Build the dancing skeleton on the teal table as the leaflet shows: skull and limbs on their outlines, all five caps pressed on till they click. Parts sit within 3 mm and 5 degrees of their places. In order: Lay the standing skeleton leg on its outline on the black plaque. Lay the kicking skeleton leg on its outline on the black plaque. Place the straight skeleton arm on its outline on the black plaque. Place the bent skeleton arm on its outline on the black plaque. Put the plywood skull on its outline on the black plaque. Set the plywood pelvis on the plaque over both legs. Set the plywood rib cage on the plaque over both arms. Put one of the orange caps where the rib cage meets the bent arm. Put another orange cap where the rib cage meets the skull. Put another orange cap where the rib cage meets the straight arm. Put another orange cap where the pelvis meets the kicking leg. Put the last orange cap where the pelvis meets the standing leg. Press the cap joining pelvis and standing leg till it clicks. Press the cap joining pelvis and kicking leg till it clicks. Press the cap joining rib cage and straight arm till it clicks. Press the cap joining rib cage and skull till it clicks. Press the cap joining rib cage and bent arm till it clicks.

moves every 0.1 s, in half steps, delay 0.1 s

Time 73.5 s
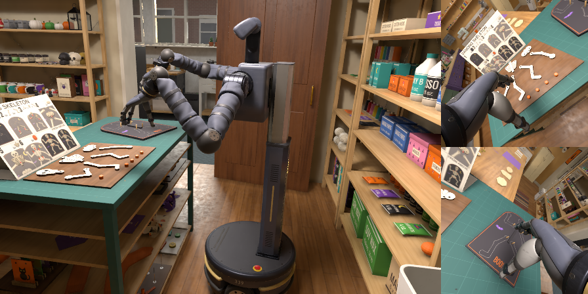C518 R405564685500600500405500530096t515488623i521606624m504606625r487607622l472604602e478538739 L419577564500600500595500469096t515512623i521394624m504394625r487393622l472396602e491584528

hold
Rm500498500
Ri498500500m500481499r500489501l500498501
Ri496500500m500456485r500458494l502476507
Ri495500500m502445462r502437467l506446496
Rm502458456r503449447l507439468
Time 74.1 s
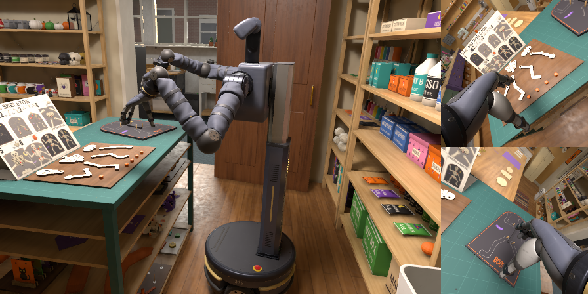C518 R405564685500600500405500530081t515488623i517606624m504562610r488563614l474577609e478538739 L419577564500600500595500470096t515512623i521394624m504394625r487393622l472396602e491584528

Ri498500500m502482469r502476456l505461455
Rl501489465
Rm500499494r500500496l500501483
Rt500501500i500499500m500500495r500501495
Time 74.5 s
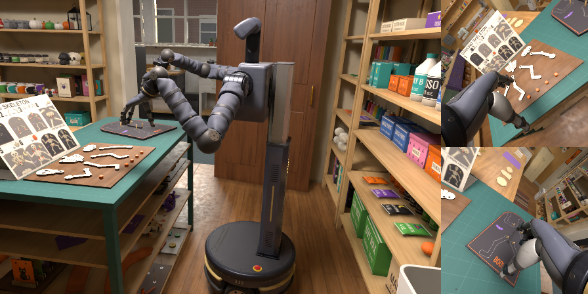C518 R405564685500600500405500530072t515488623i516605624m506544579r490539570l478539564e478538739 L419577564500600500595500470096t515512623i521394624m504394625r487393622l472396602e491584528

Rt500509501i500491501r500501496l501500497
R500498500t500513501i500488501
Rt500514499i499485495
Rt500512493i500486489
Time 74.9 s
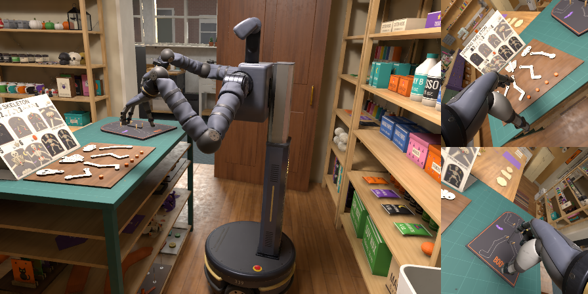C518 R405564685500600500405500530052t515500624i515592624m506544574r490540566l479539560e478538738 L419577564500600500595500470096t515512623i521394624m504394625r487393622l472396602e491584528

Rt500513486i501486483
Rt500511485i501489488
Rt501512489i501490494
Rt501508496i499500500
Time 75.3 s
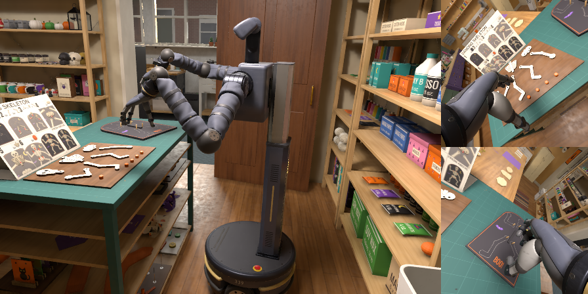C518 R405564685500600500405500530028t516516609i516575608m506544574r490540566l479539560e478538738 L419577564500600500595500470096t515512623i521394624m504394625r487393622l472396602e491584528

R502494501t501507497i501496498m500500499r500500498l500500499e500494500 L502492501e500494500
R502478501t501504499i501496499m501500500r500500499e500480500 L502478501e500480500
R500462500t500502499m501500500e500464500 L500462500e498464499
R500452500t500501500m500500501r500500501l500500501e501456498 L500452500e496454498
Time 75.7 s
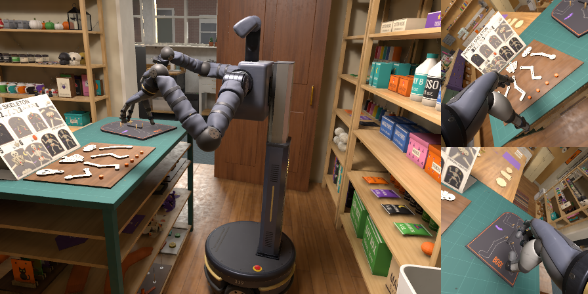C518 R405560685500600500405500530020t517523606i517571607m506544574r490540565l479539559e478536738 L419574564500600500595500469096t515512623i521394624m504394625r487393622l472396602e491582527

R502452501e500454500 L500452500e496454498
R500454500t500502499i500497499m499500500l501500500e500456500 L500456500e498456499
R500462500t500508498i501491497m500500497r500500497l501500497e500460500 L502462501e502462501
R500474500t500501500i500499500m500500499r500500499l501500500e501468503 L502474501e507470504
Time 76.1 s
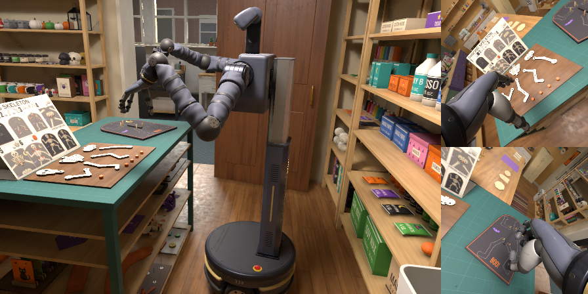C518 R405549685500600500405500530014t517526606i517566606m506544574r490540566l479539559e478523738 L419563564500600500595500470096t515512623i521394624m504394625r487393622l472396602e490570527

Ri499503502m500500501r500500501l500500501
Ri499505502r500500502
Rm500500501
hold
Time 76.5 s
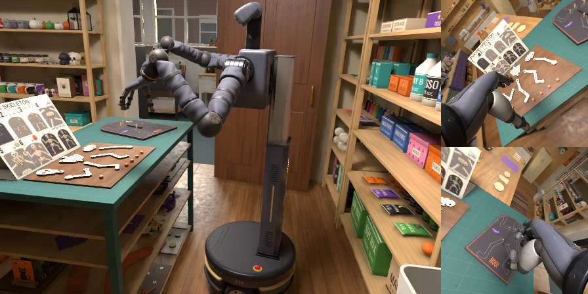C518 R405548685500600500405500530016t517525606i517569608m506544574r490540566l479539560e478522739 L419562564500600500595500469096t515512623i521394624m504394625r487393622l472396602e491568528

hold
B500500501
L500498500 B500500508
B500500521
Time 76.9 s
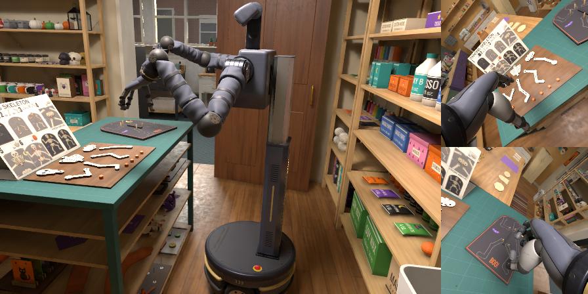C518 R405548684500600500404500530016t517525606i517569608m506544574r490540566l479539560e477522738 L419561563500600500595500470096t515512623i521394624m504394625r487393622l472396602e492568527

L501500498 B500500535
R501498494 B500500546
R501498494 L503500495 B500500555
B500500563
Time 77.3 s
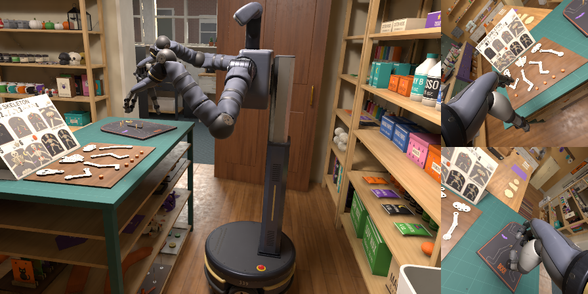C518 R401548668500600500402500519016t517525606i517569608m506544574r490540566l479539560e469522731 L429561549500600500598500481096t515512623i521394624m504394625r487393622l472396602e502568522

R501500498 B500500569
B500500573
L501500498 B500500575
B500500574
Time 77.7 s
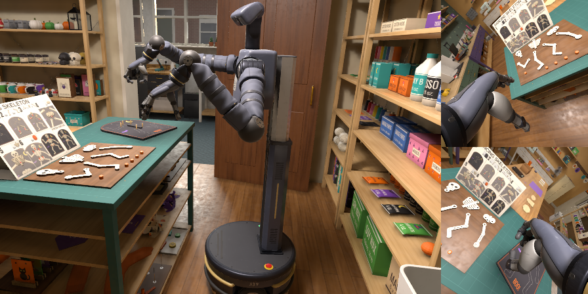C518 R399548630500600500400500495016t517525606i517569608m506544574r490540566l479539560e448522706 L455561522500600500600500505096t515512623i521394624m504394625r487393622l472396602e536568514

B500500571
B500500566
B500500558
B500500548
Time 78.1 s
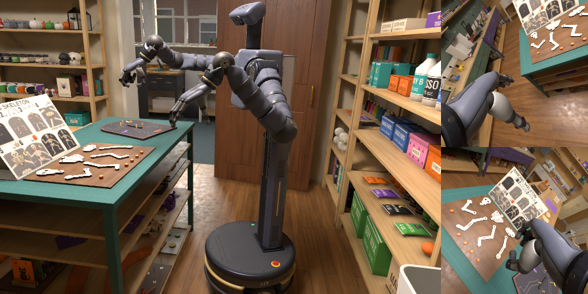C518 R405548599500600500403500475016t517525606i517569608m506544574r490540566l479539560e438522684 L482561504500600500597500525096t515512623i521394624m504394625r487393622l472396602e562568513

R498500504 L498500504 B500500538
B500500526
R498500504 L498498504 B500500513
R497500505 L496498503 B504500503
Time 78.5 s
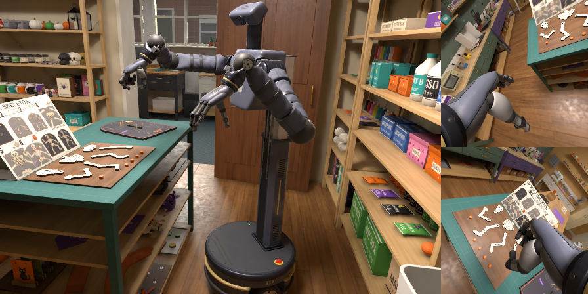C518 R409548587500600500406500467016t517525606i517569608m506544574r490540566l479539560e435522674 L494562499500600500594500533096t515512623i521394624m504394625r487393622l472396602e573568515

L496498503 B516500500
B531500500
B543500500
B552500500
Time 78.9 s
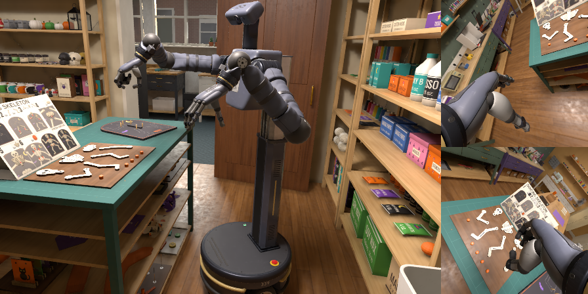C518 R401547585499600500406499466016t517525606i517569608m506544574r490540566l479539560e428522672 L486561497499600500594501533096t515512623i521394624m504394625r487393622l472396602e566568512

B556500500
B555500501
B549500501
B540500501
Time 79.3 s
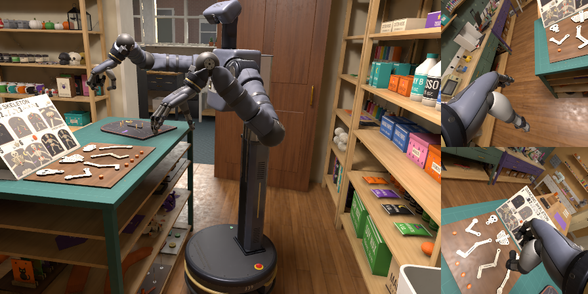C518 R374548575500600500406500466016t517525606i517569608m506544574r490540566l479539560e401522662 L459562487500600500594500534096t515512623i521394624m504394625r487393622l472396602e539568503

B527500500
B512500500
B502500506
B499500519
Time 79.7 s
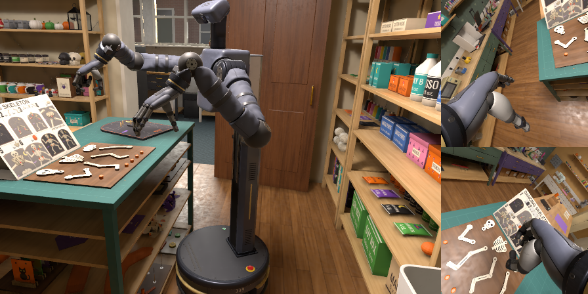C518 R367549572501600500406501466016t517525606i517569608m506544574r490540566l479539560e394522660 L452562484501600500594499534096t515512623i521394624m504394625r487393622l472396602e533568500

R508496502 B500500534
L502502496 B500500547
R497504492 B500500557
L502502496 B500500565
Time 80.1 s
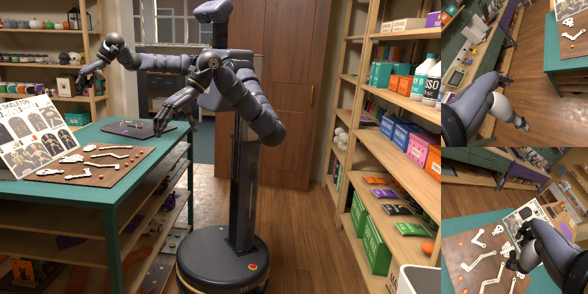C518 R375548557500600500410500456016t517525606i517569608m506544574r490540566l479539560e392522649 L470561479500600500590500544096t515512623i521394624m504394625r487393622l472396602e544568503

R504496500 B500500570
B500500572
R502498501 B500500571
B500500567
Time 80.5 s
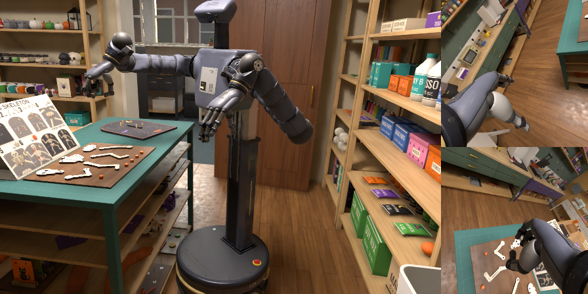C518 R397548526500600500424500435016t517525606i517569608m506544574r490540566l479539560e390521617 L508561474500600500576500564096t515512623i521394624m504394625r487393622l472396602e576568516

B500500559
B500500549
R498500504 B500500537
R496500504 L496498503 B500500524
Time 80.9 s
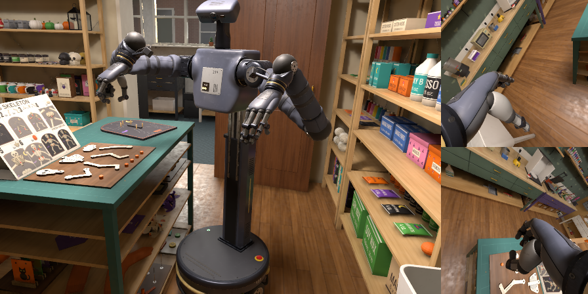C518 R413548511500600500434500425016t517525606i517569608m506544574r490540566l479539560e393521601 L530562475500600500566500575096t515512623i521394624m504394625r487393622l472396602e590568526

hold
R495500502 L494498499
R496500503
L499500502
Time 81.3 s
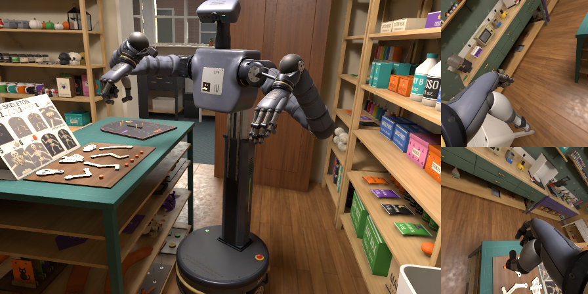C518 R415548509500600500436500423016t517525606i517569608m506544574r490540566l479539560e394522596 L533561475500600500564500577096t515512623i521394624m504394625r487393622l472396602e594568529

hold
hold
hold
hold
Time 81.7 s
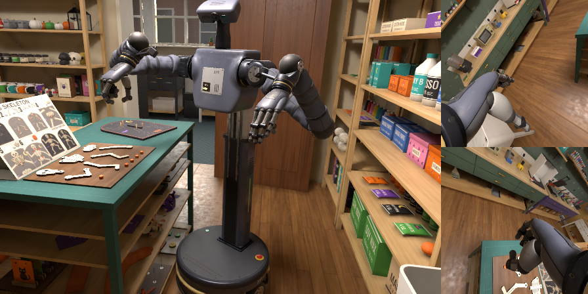C518 R416548509500600500436500423016t517525606i517569608m506544574r490540566l479539560e394522597 L533561476500600500564500577096t515512623i521394624m504394625r487393622l472396602e594568529

hold
R502504501499500497500
R507514499497502487500
R514530498495504475500e490520511
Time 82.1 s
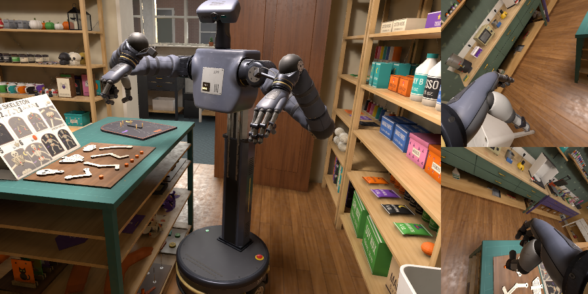C518 R416549509504600499435502424016t517525606i517569608m506544574r490540566l479539560e393523597 L533561476500600500564500577096t515512623i521394624m504394625r487393622l472396602e594568529

R521542497493506461500e483522520
R527550500491510446500e478530527
R535554502490516435500e476544535
R540552505491522421500e475554541
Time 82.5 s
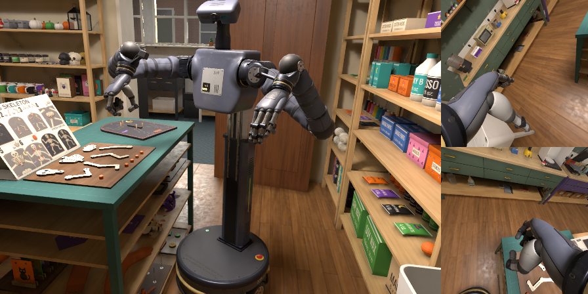C518 R424560508541591492434523428016t517525606i517569608m506544574r490540566l479539560e389530603 L533562476500600500564500577096t515512623i521394624m504394625r487393622l472396602e594568528

R539542506492530409500e472552551
R533532510497540400500e474562561
R518518509501548393500e477560562
R498508508503556387500e479558572
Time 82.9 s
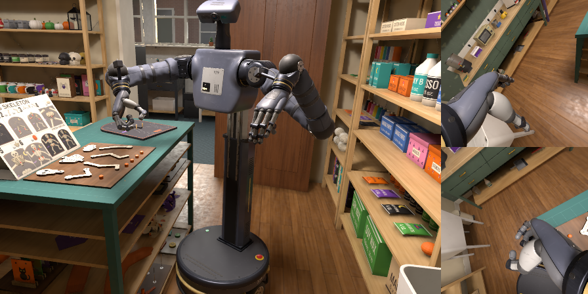C518 R433565509586541469449566445016t517525606i517569608m506544574r490540566l479539560e384542615 L533561475500600500564500577096t515512623i521394624m504394625r487393622l472396602e594568529

R471504508508562383500e484558577
R444506510512566383500e489556580
R415514513516570385500e492548581
R393526520518570388500e495542580
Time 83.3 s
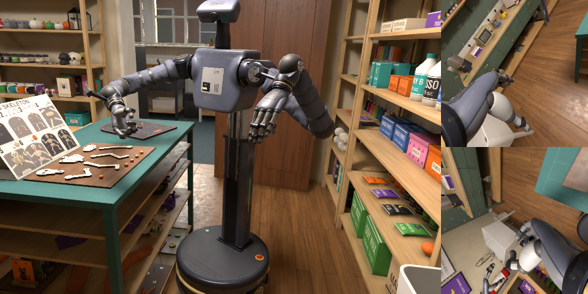C518 R421564509565474428501594466016t517525606i517569608m506544574r490540566l479539560e381554632 L533561476500600500564500577096t515512623i521394624m504394625r487393622l472396602e594568529

R384542531519568395500e499534578
R380556538517566403500e503528573
R384564547517564414500e505522565
R397568553515558427500
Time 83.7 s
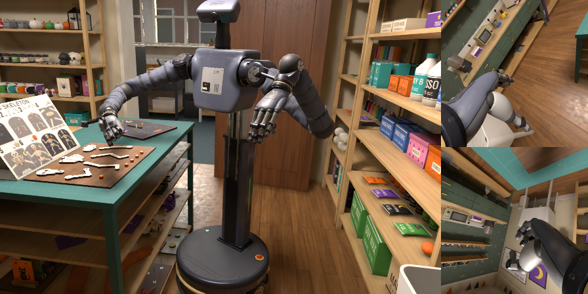C518 R396573515503461408547582466016t517525606i517569608m506544574r490540566l479539560e381559644 L533561476500600500564500577096t515512623i521394624m504394625r487393622l472396602e594568529

R415564553512550441500
R434556547510540454500
R452542536508530466500
R472526524504518479500
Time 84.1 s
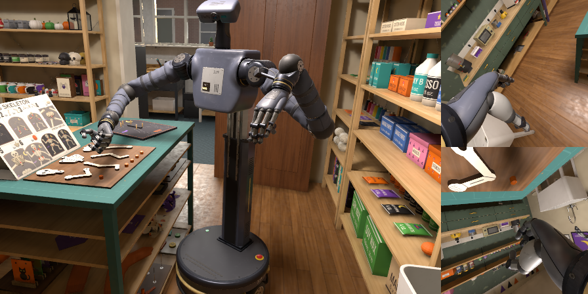C518 R375588527454480413564560452016t517525606i517569608m506544574r490540566l479539560e381561656 L533561476500600500564500577096t515512623i521394624m504394625r487393622l472396602e594568529

R487512512502508492500
R496504503501502498500
hold
hold
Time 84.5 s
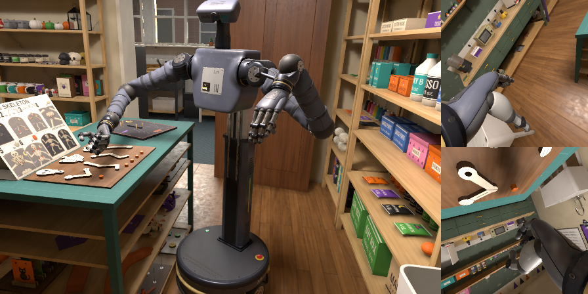C518 R374589528451482415565558450016t517525606i517569608m506544574r490540566l479539560e382561657 L533561476500600500564500577096t515512623i521394624m504394625r487393622l472396602e594568529

hold
R498496499499502497500
R490490497496508491500
R478480495491520478500
R466474496486532461500e510522494
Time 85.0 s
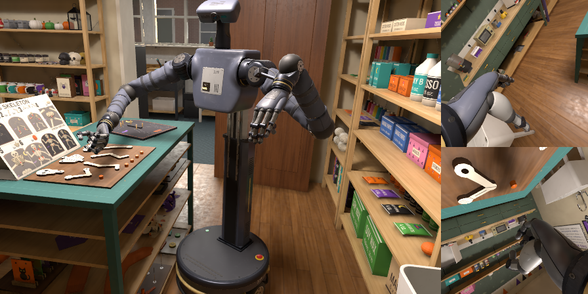C518 R371587528443484419565550444016t517525606i517569608m506544574r490540566l479539560e382562657 L533561476500600500564500577096t515512623i521394624m504394625r487393622l472396602e594568529

R453472499482542446500e514530494
R446480509482550435500e520536492
R442492522481558423500e522540491
R446514536483562410500e526544493
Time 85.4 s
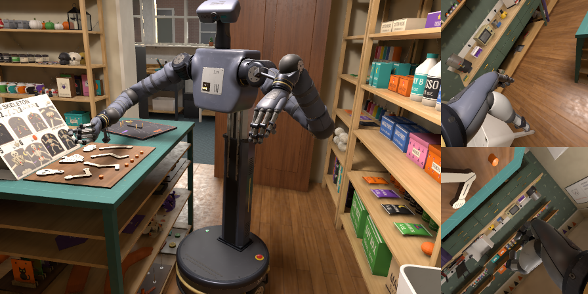C518 R360584529418505442558516420016t517525606i517569608m506544574r490540566l479539560e385567656 L533561476500600500564500577096t515512623i521394624m504394625r487393622l472396602e594568529

R458534548486562403500e530546495
R477550558490562401500e533546497
R501562564494558401500e535544497
R523564565500552403500e534542499
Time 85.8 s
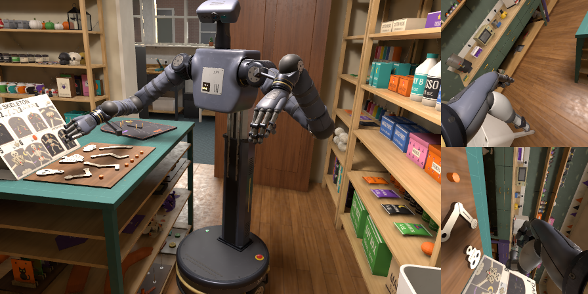C518 R353594542425563479512481403016t517525606i517569608m506544574r490540566l479539560e391576655 L533561476500600500564500577096t515512623i521394624m504394625r487393622l472396602e594568529

R540558563503544410500e534538499
R548548556505536420500e531534500
R550536548506528431500e527526500
R545524539505520446500e521520502
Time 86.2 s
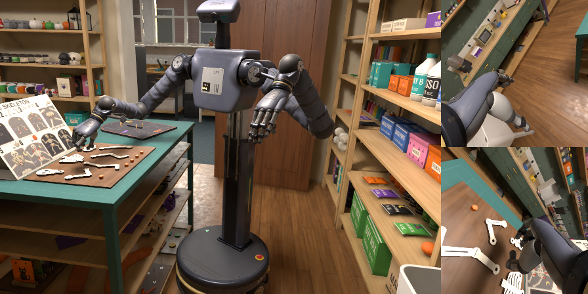C518 R363608556476597496470489405016t517525606i517569608m506544574r490540566l479539560e398585655 L533562476500600500564500577096t515512623i521394624m504394625r487393622l472396602e594568529

R536512527504512462500e515514501
R521506515505506478500e507508499
hold
R500500500501502498500
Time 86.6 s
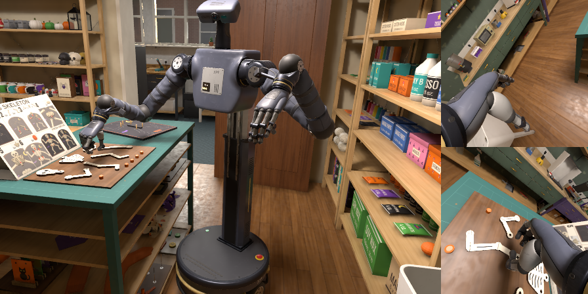C518 R371611561500600500461500408016t517525606i517569608m506544574r490540566l479539560e401588656 L533561476500600500564500577096t515512623i521394624m504394625r487393622l472396602e594568529

hold
hold
R500520500
R500542500
